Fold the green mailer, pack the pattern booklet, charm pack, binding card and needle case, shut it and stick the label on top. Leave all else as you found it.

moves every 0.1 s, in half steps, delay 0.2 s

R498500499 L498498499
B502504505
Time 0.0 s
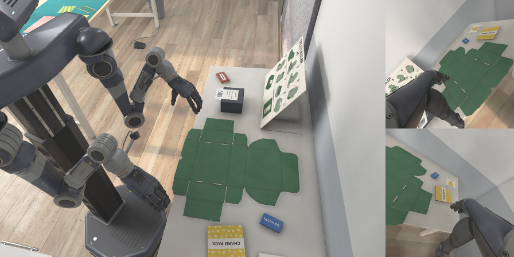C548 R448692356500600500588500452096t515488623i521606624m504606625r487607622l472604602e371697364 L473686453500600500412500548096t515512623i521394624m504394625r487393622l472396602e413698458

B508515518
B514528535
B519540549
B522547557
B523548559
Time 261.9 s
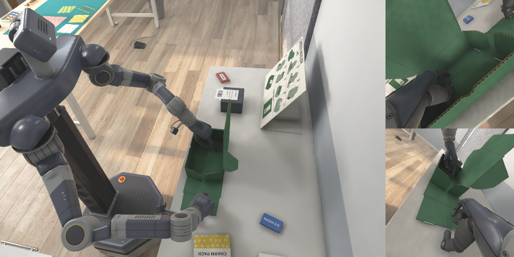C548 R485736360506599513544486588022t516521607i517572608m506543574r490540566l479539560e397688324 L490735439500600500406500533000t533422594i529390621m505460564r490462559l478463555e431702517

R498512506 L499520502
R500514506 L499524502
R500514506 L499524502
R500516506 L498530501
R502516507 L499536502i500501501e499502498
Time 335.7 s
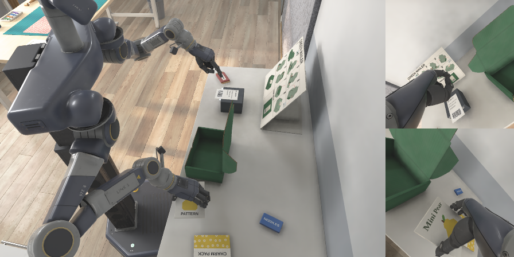C548 R476712365499600496600501505096t515489623i521605624m504608624r487600621l473600605e411640300 L499672490513599496405514530000t532423595i529390622m505460564r490462559l478463555e416667541

R481500555502464501500
R481500555500464500500t499507502e552500499
R481498555501464498500e559500503
R481498557501464498500e561502504
R481498555500464500500e565504511
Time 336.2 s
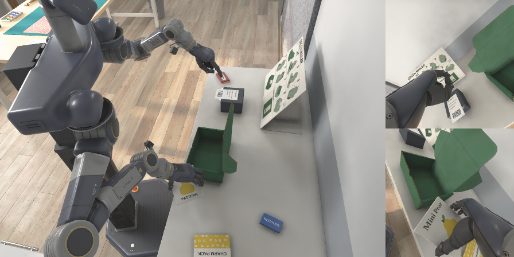C548 R472712379500600496593501536096t515489623i521605624m504608624r487600621l473600605e421640299 L499672490513599496405514530000t532423595i529390622m505460564r490462559l478463555e416667541

R481500555500464500500
R483500556500466500500
R483498556502466501500
R489498555502464501500
R502498556500464500500
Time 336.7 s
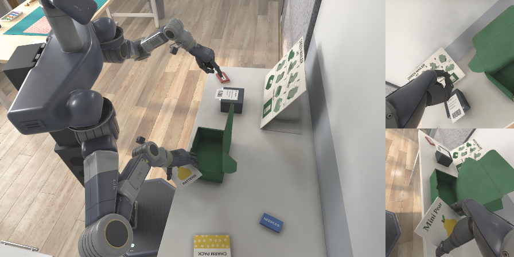C548 R467712396502600496573501568096t514489623i521605624m504608624r487600621l473600605e443642304 L499672490513599496405514530000t532423595i529390622m505460564r490462559l478463555e416667540

R528498557500466500500
R551498559500468500500
R566498561500468500500e603426571
R577496562500468500500
R581494561502468501500
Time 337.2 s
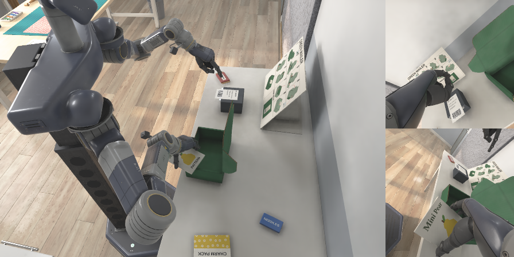C548 R474712412502600497546502589096t514489623i521605624m504608624r487600621l473600605e471631319 L499672490513599496405514530000t532423595i529390622m505460564r490462559l478463555e416667540

R574494555502472499500
R547492533502484499500
hold
hold
hold
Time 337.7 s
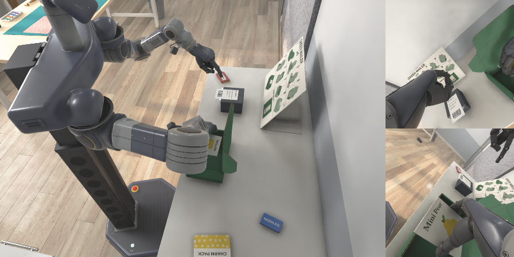C548 R492711426503600498525502597096t514489623i521605624m504608624r487600621l473600605e485610341 L500672490513599495405514529000t532423595i529390622m505460564r490462559l478463555e416667540

R499500498501500498500
hold
R505508495
R518520488500502500500
R522528487
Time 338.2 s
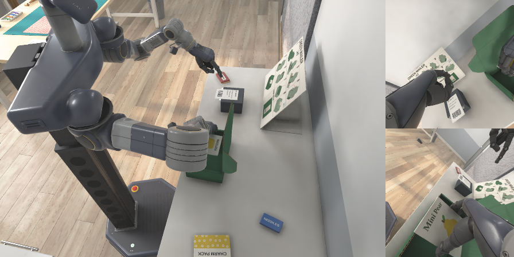C548 R491711426503600498525501597096t514489623i521605624m504607624r487600621l473600605e484611340 L499672490513599496405514530000t532423595i529390622m505460564r490462559l478463555e416667540

R517530490
R510532494
R503534497
R499542498
R499548498
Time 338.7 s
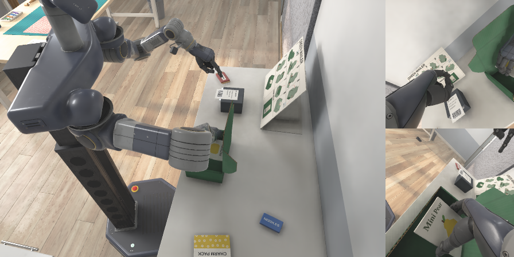C548 R496719423503600498525501597096t514489623i521605624m504607624r487600621l473600605e486615341 L499672490513599496405514530000t532423595i529390622m505460564r490462559l478463555e416667540

R499548498
R499544498
R498536499
R498528499
R498518499
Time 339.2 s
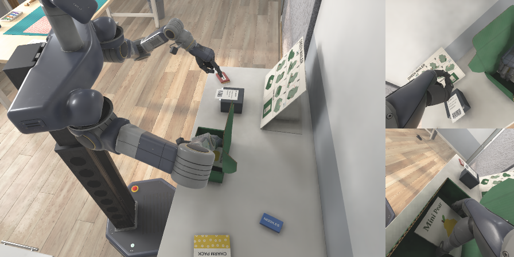C548 R497733423503600498525501597096t514489623i521605624m504607624r487600621l473600605e486631340 L499672490513599496405514530000t532423595i529390622m505460564r490462559l478463555e416667540

hold
hold
Rt501505502i500495502
Rt500501501i500499501
Rt500499500i500501500m500501500r500501500
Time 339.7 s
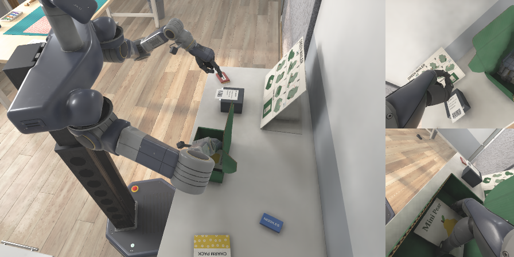C548 R497736423503600498525501597096t514489623i521605624m504607624r487601621l473600605e485634339 L499672490513599496405514530000t532423595i529390622m505460564r490462559l478463555e416667540

Rt500498499i500503498m500503498r500503500l500502499
Rt500497499i500507497m500504498r500504500l500503498
Rt500495498i500505497m500505497r500504500l500504497
Rt500489494i500512492m500512492r500516493l499516488
Rt503484490i500513490m500512491r500518490l498520484
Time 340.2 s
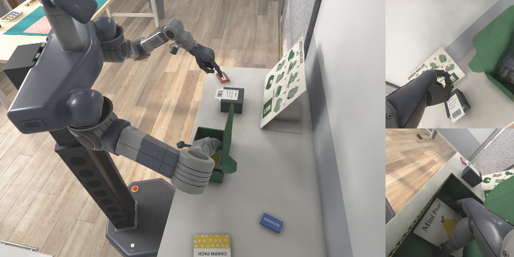C548 R497736423503600498526501597096t514485622i521611622m504612622r487604621l473601604e486634339 L499672490513599496405514530000t532423595i529390622m505460564r490462559l478463555e416667540

Rt502487491m500510493
Rt501492495r500509494
Rt501497498l499504496
Rt498499499r500503498
Rt499500499
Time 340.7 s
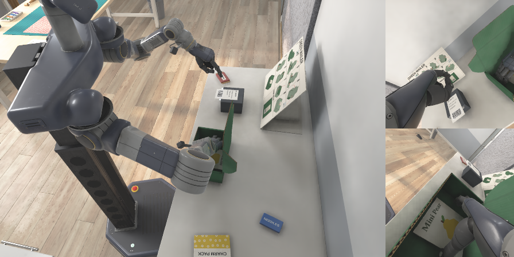C548 R497736423503600498526501597096t516469613i521624612m504624613r487625610l471619591e486634340 L499672490513599496405514530000t532423595i529390622m505460564r490462559l478463555e416667540

hold
R498496499
R498482499
R498464499
R496444499
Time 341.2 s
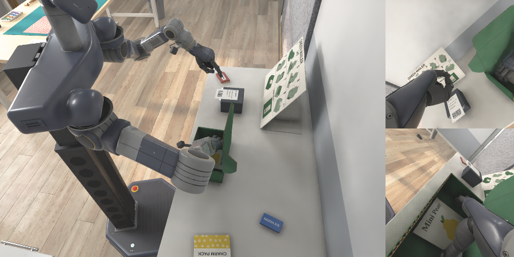C548 R497734423503600498525501597096t515469612i521624612m504624613r487626609l471621589e486632339 L499672490513599496405514530000t532423595i529390622m505460564r490462559l478463555e416667540

R492426500e503414511
R485418500501500502500e499398518
R477420494501502504500
R464434472501506504500
R452454446503514505500
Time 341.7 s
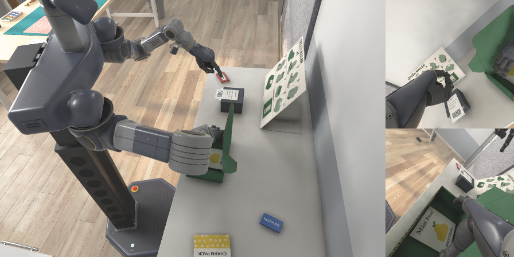C548 R495717423502600499526501597096t515469612i521624612m504624613r487626609l471621589e486616341 L499672490513599496405514530000t532423595i529390622m505460564r490462559l478463555e416667540

R451474421503522503500
R457486406502530501500
R462492401500538500500
R466496402498544499500
R468498404498546501500
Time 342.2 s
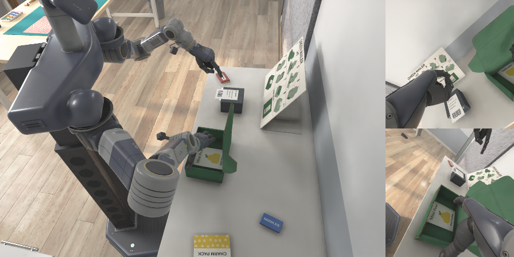C548 R483707401500600501549499587096t515469612i521624612m504624613r487626609l471621589e460616312 L499672490513599496406514530000t532423595i529390622m505460564r490462559l478463555e416667540

R470500403499546502500e356508449
R479506401500544500500e363494470
R489510400498542499500e379488486
R502512399498542501500e398486495
R510514399499542502500e418486503
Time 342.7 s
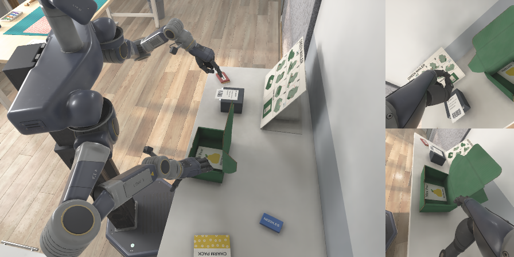C548 R476708374501600500581499559096t515469612i521624612m504624613r487626609l471621589e421618299 L499672490513599496406514530000t532423595i529390622m505460564r490462559l478463555e416667540

R513518398500540500500e434490507
R515518398500540500500
R519520404498538499500
R529526408498534499500
R539534415500528500500
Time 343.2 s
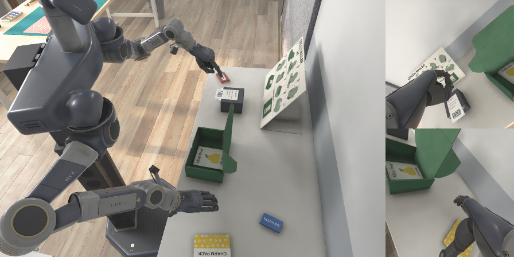C548 R481713346500600500597500523096t515469612i521624612m504624613r487626609l471621589e404617300 L499672490513599496405514530000t532423595i529390622m505460564r490462559l478463555e416667540

R548540422500524500500
R551542425498524499500
R547538432498520499500
R525520461500512500500
R505504489
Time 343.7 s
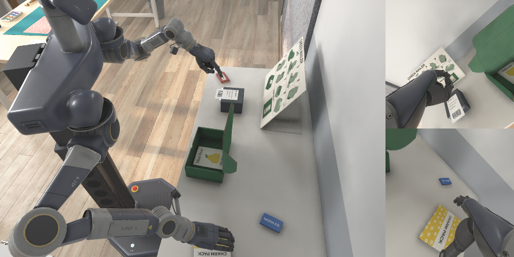C548 R492723326499600500600501501096t515469612i521624612m504624613r487626609l471621589e408624299 L500672490513599496405514530000t532423595i529390622m505460564r490462559l478463555e416667540

R498498499499500498500
hold
hold
R498522501
R498544501
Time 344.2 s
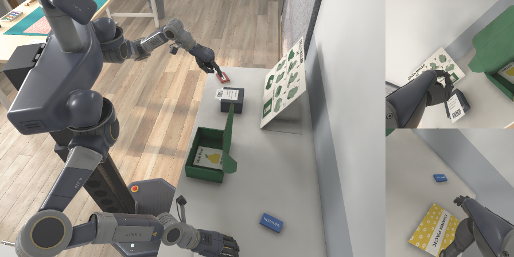C548 R495724323500600500600500498096t515469612i521624612m504624613r487626609l471621589e410626299 L499672490513599496405514529000t532423595i529390622m505460564r490462559l478463555e416667540

R498548499
R498540499
R498534499
R498528501
R498516501
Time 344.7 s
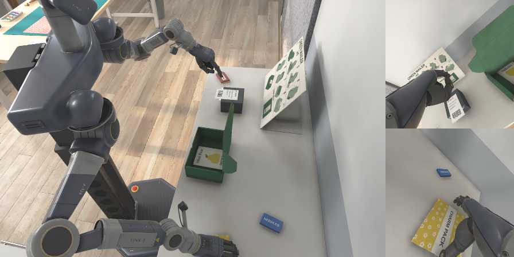C548 R495736322500600500600500498096t515469612i521624612m504624613r487626609l471621589e410638300 L499672490513599496405514530000t532423595i529390622m505460564r490462559l478463555e416667540

hold
hold
R499498502
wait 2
Rt500505503i500496504m500495504r500494504l501495505
hold
Ri500495504m500495504r500494504l501495505
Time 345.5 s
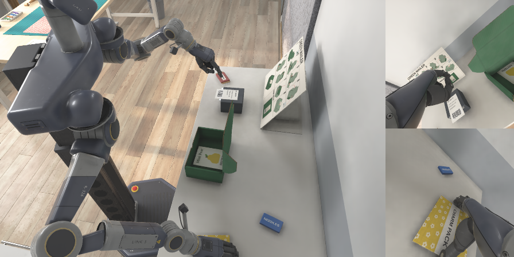C548 R495738323500600500600500498096t515469612i521624612m504624613r487626609l471620589e410640300 L499672490513599496405514530000t532423595i529390622m505460564r490462559l478463555e416667540

Ri500493505m500495504r500495504l500495504
Rt500501501i500493504m500495503r500496503l500495504
Rt500502501i500493504m500494503r500495503l500495504
Rt500502502i500498501m500494504r500495503l500495504
Rt500499499m500494503r500495503l500495503
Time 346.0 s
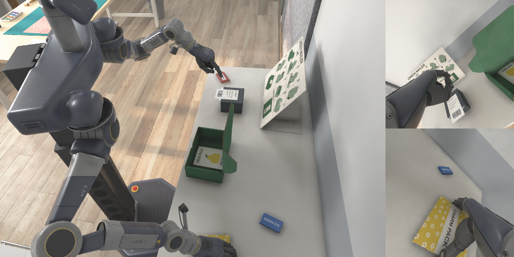C548 R495738323500600500600500498096t515474615i521616619m504617619r487616616l472611597e409640300 L499672490513599496405514530000t532423595i529390622m505460564r490462559l478463555e416667540

Rm500493503r500501500l500494504
Rm500492503r500501499l500495503
Rl500497502
Rm500492503l500498501
Rm500492503
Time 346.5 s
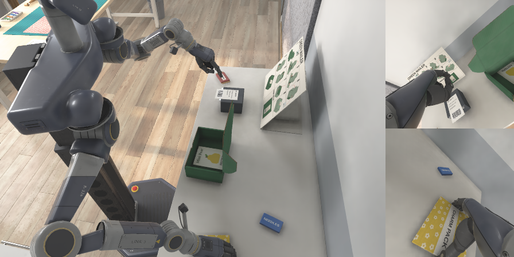C548 R495738323501600500600499498096t516474614i521615619m504615622r487615617l472603603e409641300 L499672490513599496405514530000t532423595i529390622m505460564r490462559l478463555e416667540

Rm500491503
hold
Rm500491503
hold
Rt500500501i500498501m500496501l500504497
Rt500504502i500496502m500495501
Rt500507504i500494502m500493501r500499500l500504498
Rt500509504i500493503m500492502
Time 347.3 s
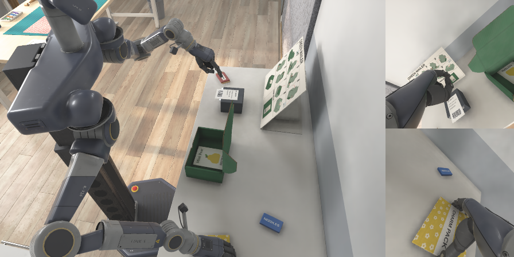C548 R495737323502600500600498498096t515474615i521615619m504614623r487615617l472604602e408641300 L499672490513599496405514530000t532423595i529390622m505460564r490462559l478463555e416667540

Rm500491502
Ri500492503l500498501
Rt499505502l500498502
Rm500490502
hold
hold
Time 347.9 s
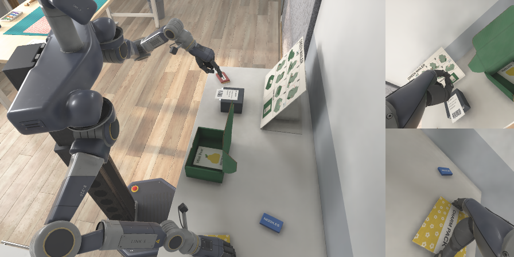C548 R495737323501600500600499498096t516477617i521615619m504615622r487615616l472606601e409640300 L499672490513599496406514530000t532423595i529390622m505460564r490462559l478463555e416667540

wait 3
R496498499t499505501
R496486499
R498472499
R498460499t497503500i500491503r501498501
R496452507
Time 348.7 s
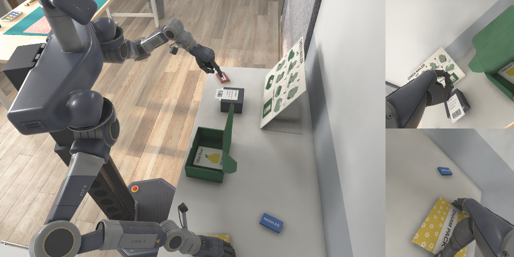C548 R495736322500600500600500498096t517477617i521615619m504614622r487615617l473603603e409637300 L500672490513599496405514530000t532423595i529390622m505460564r490462559l478463555e416667540

R492446514500496500500e505442495
R481444532500490500500
R467448555500482500500
R458454572500476500500
R455456577500474500500
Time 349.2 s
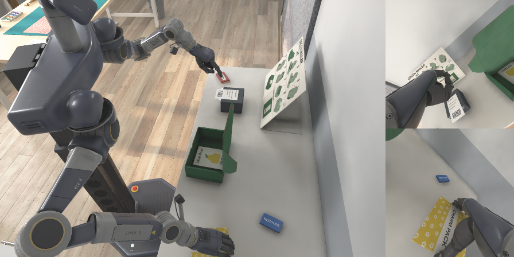C548 R493723326500600500600500502096t516478617i521615619m504614622r488615617l473603603e409626299 L499672490513599496405514530000t532423595i529390622m505460564r490462559l478463555e416667541

R460462580500470500500
R467470584499466502500m501490502r500497501
R472478590501462502500
R478486591502460501500
R482490592500458500500
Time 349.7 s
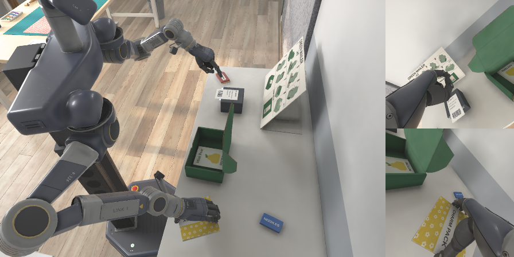C548 R482712348500600499596500529096t516478617i521615619m504614622r488615617l472603603e407616300 L499672490513599496405514530000t532423595i529390622m505460564r490462559l478463555e416667541

R481490594500458500500
R485490595502458501500
R493492595502458501500
R504494594500460500500e622502522
R512496594500462500500e632500539
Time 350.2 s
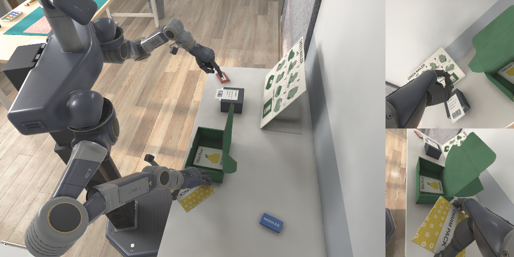C548 R477709376500600500574500567096t517477617i521615619m504614622r488615617l472603603e431616300 L499672490513599496405514530000t532423595i529390622m505460564r490462559l478463555e416667541

R518500596500462500500
R522500597502462499500
R524500595502464499500
R527504594500468500500
R529508593500472500500
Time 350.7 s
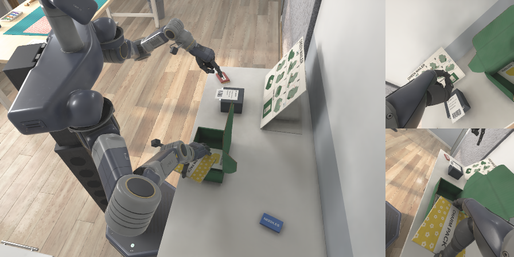C548 R481709400500600500548501588096t517477617i521615619m504614622r488615617l472603603e461615312 L500672490513599496405514530000t532423595i529390622m505460564r490462559l478463555e416667540

R533512592502478499500
R527512569502486499500
R511504530
hold
R497498495
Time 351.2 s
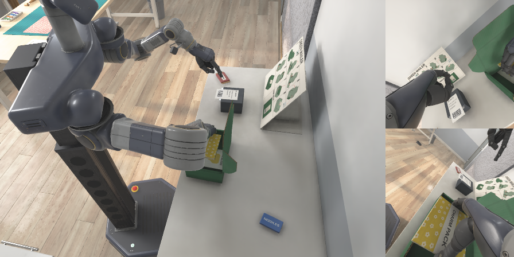C548 R490712425499600500526500597096t517477617i521615619m504614622r488615617l472603603e484609341 L500672490513599496405514529000t532423595i529390622m505460564r490462559l478463555e416667540

hold
R505506497
R518518494
R522526494t496503501i501490504r500498501
R519528493
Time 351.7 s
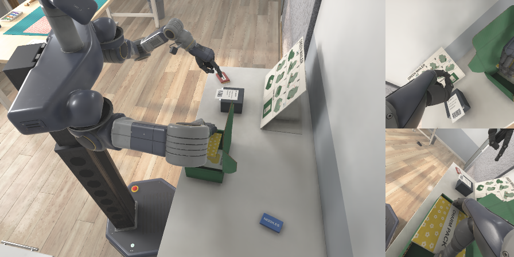C548 R492713425500600500525500597096t517477617i521615619m504614622r488615617l472603603e485609343 L499672490513599496405514529000t532423595i529390622m505460564r490462559l478463555e416667540

R510530494
R503532497
R499536496
R499542498
R498544499
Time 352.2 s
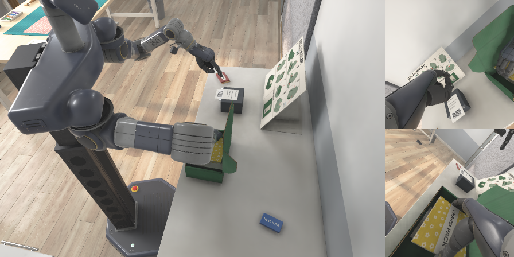C548 R496722424500600500525500597096t515477617i522614619m505614622r488615617l472603603e487617344 L499672490513599496405514530000t532423595i529390622m505460564r490462559l478463555e416667540

R498542499
R496536499
R496528499
R498516499t499504501i499490504r500497501
hold
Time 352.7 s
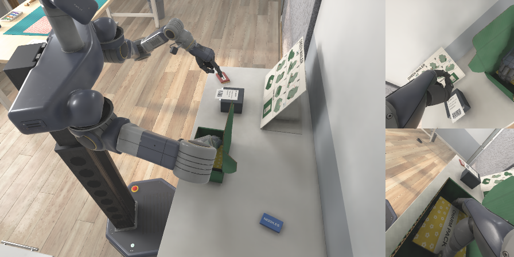C548 R495733424500600500525500597096t515477617i522614619m505614622r488615617l472603603e487628342 L499672490513599496405514530000t532423595i529390622m505460564r490462559l478463555e416667540

hold
hold
Lt500506508i499501500m500501504r500501501
Lt498526523i496502501m500500523r500505511l501502504
Lt490564532i494503502m500474553r499493542l501502528
Lt486574521i494503502m499441554r498459561l498478550
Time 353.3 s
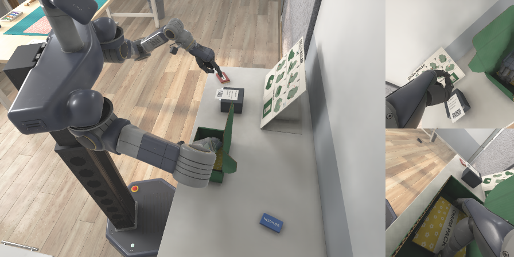C548 R495735424500600501525499597096t516477617i521615619m504614622r488615617l472603603e487631341 L499672490513599496405514530000t532426599i528391622m505461566r490463560l478463555e416667540

Lt485562505m499443535r499431548l492439544
Lt491535496m499463509r499443520l493437521
Lm500481500l497456497
Lr499487498l500486495
Ll500492496
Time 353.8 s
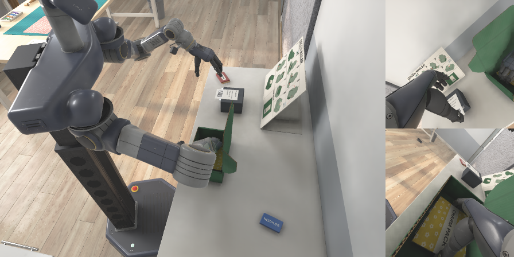C548 R495735424500600501525499597096t516477617i521615619m504614622r488615617l472603603e487631341 L499672490513599495405514530093t516507625i521394624m504404626r489406624l472413609e416667540

R498502499t502502501i500493503m500493502r500498501l500501500 Lt499497501i500508501m500505500r499502499l500503502
Rt499501501i500498501m500498501r500499500 Lt499488501i500515501m500512500r500510499l500507503
Rt499499500i500501500m500501500r500501499 Lt500486501i500508501m500512500r500511499l501509504
Rt502498498i500502498m500502498r500503498l500501499 Lt500495500i500505500m500505500r500504500l500501500
Rt501498498i500503497m500503497r500504498l500503498 Lt500497500i500502500m500504500r500504500l500502501
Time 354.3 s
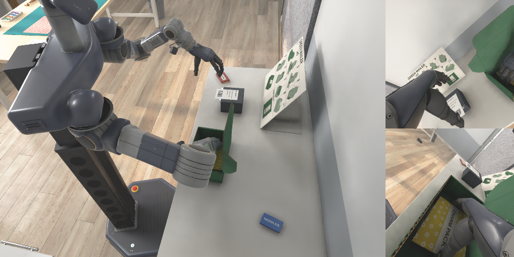C548 R495735424500600501525499597096t517476617i522615619m504615623r488614617l472604602e487631341 L499672490513599496405514530085t515504625i521406625m504403625r488403622l472404606e416667540

Rt500496497i500504497m500504497r500505497l500504497 Lt500497500i500504500m500501500
Rt497493494i500507494m500509492r500507495l500513490 Lt500487501i500507501m500504500
Rt498496497i500505496m500507494 Lt500496500i500503500m500501500
Rt499499499l499509492 Lt500502500i500499500
Rm500501499l499504496
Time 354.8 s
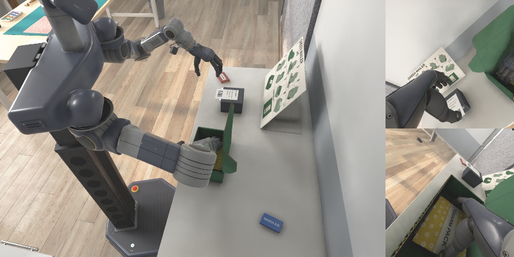C548 R496735424500600500525500597096t517470613i522620615m504620618r488621613l472610598e487631342 L499672490513599496405514530072t515496625i521410626m504408625r488408621l472407608e416667540

Ri499500500 Li500497500
Rl499503497
R499496498
R499484498
R498468499t499500500 L499502504500498500500
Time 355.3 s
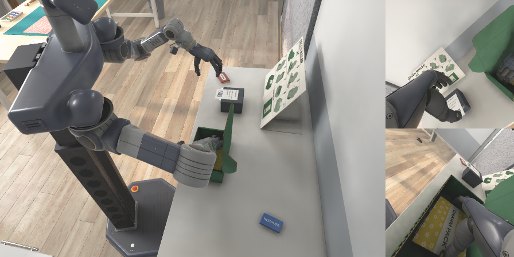C548 R495735424500600500525500597096t516469612i521623613m504624614r488624610l471619590e487630342 L499672490513599496405514530074t515497625i521409626m504408625r488408621l472407608e416667540

R496444501 L507522537501490502500
R494426500 L516544571500482506500
R488416499 L519556586500480508500
R477418494500502500500 L520556588502480507500e477512494
R465436468500508500500e466452458 L520554586502478507500e485506496
